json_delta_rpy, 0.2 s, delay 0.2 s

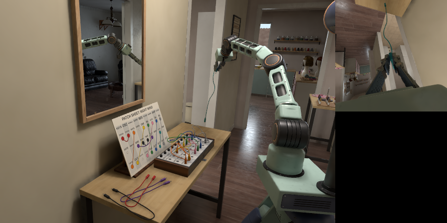R 231 -785 1301, 13 -77 -62, 99 17 0, 11. Base. Camera 430 883 1450, 8 -96 -28, -100 -9 3

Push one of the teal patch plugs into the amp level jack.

{"arm": {"position": {"x": -1.7, "y": -4.9, "z": -18.7}, "rotation": {"roll": 1.4, "pitch": 0.3, "yaw": -1.0}, "grip": 0.04}}
